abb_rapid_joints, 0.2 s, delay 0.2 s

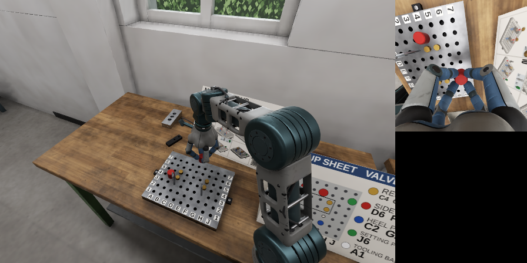R joints -22 -30 19 96 0 65 106, 459 374 974, 0 0 -100, 59 -81 0, 25, tips 0 -22 157, 22 0 157, 0 22 157, -22 0 157. Torso joints 575. Base. Head 24 43. Camera 16 198 1552, 67 30 -68, 41 -91 0
MoveAbsJ [-21.9,-29.9,19.1,95.6,0.1,65.2,105.9], vmax, fine, tool0;
g_MoveTo 24.5;
Set_thumb [0.0,-21.6,156.8];
Set_index [21.8,0.0,156.8];
Set_middle [0.0,21.9,156.8];
Set_ring [-21.7,0.0,157.2];
Set_torso [574.8];
Set_base [0.0,0.0,0.0];
Set_head [24.1,43.0];

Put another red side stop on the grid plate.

MoveAbsJ [-27.1,-29.7,23.2,94.6,0.2,62.2,115.4], vmax, fine, tool0;
g_MoveTo 9.6;
Set_thumb [0.0,-10.6,151.7];
Set_index [5.0,0.0,148.5];
Set_middle [0.0,4.9,148.8];
Set_ring [-3.9,0.0,148.0];
Set_base [-0.1,0.0,0.0];
Set_head [24.0,43.0];
